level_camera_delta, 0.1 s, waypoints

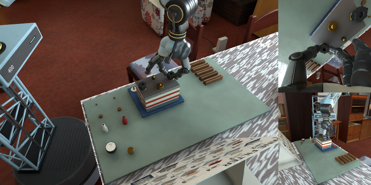R 85 547 616, -8 100 4, -89 -9 45, 24, tips 0 -25 175, 30 95 176, 0 22 178, -30 107 171. Base. Camera 709, -7 73 68, 100 9 0

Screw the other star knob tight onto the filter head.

R500500500500499500487t500500500i500500500m500499500r500500500 B500500501
